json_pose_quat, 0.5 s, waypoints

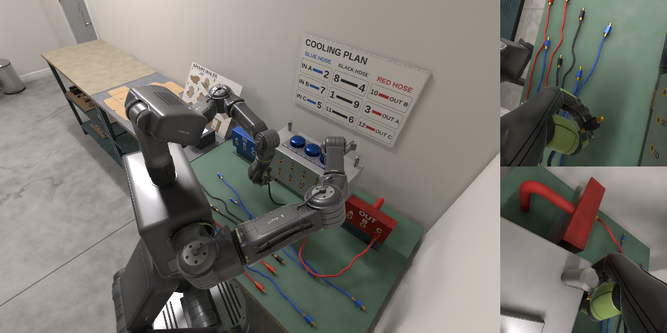R 561 -73 145, -12 32 -94, 11 -94 -34, 8, tips 7 34 124, 24 57 126, 0 57 127, -10 43 56, -22 42 50. L 389 89 153, 50 -17 -85, 78 -33 53, 9, tips 15 -33 124, 24 -59 125, 7 -56 124, -10 -42 56, -22 -42 51. Base. Camera -1 -512 922, 33 63 -70, 90 -44 2
{"right": {"position": [0.561, -0.073, 0.145], "rotation": [0.167, -0.982, -0.064, 0.052], "gripper": 0.008, "thumb": [0.007, 0.034, 0.124], "index": [0.024, 0.057, 0.126], "middle": [0.000, 0.057, 0.127], "ring": [-0.010, 0.043, 0.056], "little": [-0.022, 0.042, 0.050]}, "left": {"position": [0.389, 0.089, 0.153], "rotation": [0.218, 0.797, 0.538, 0.169], "gripper": 0.009, "thumb": [0.015, -0.033, 0.124], "index": [0.024, -0.059, 0.125], "middle": [0.007, -0.056, 0.124], "ring": [-0.010, -0.042, 0.056], "little": [-0.022, -0.042, 0.051]}, "base": [0.000, 0.000, 0.000]}

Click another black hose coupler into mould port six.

{"right": {"position": [0.565, -0.073, 0.146], "rotation": [0.169, -0.982, -0.079, 0.040], "gripper": 0.000, "thumb": [0.019, 0.066, 0.111], "index": [0.020, 0.039, 0.119], "middle": [0.006, 0.039, 0.118], "ring": [-0.011, 0.043, 0.056]}, "left": {"position": [0.392, 0.090, 0.151], "rotation": [0.218, 0.797, 0.538, 0.168], "gripper": 0.000, "thumb": [0.019, -0.061, 0.112], "index": [0.021, -0.044, 0.119], "middle": [0.005, -0.044, 0.118], "ring": [-0.010, -0.042, 0.057]}, "base": [0.000, 0.000, 0.001]}
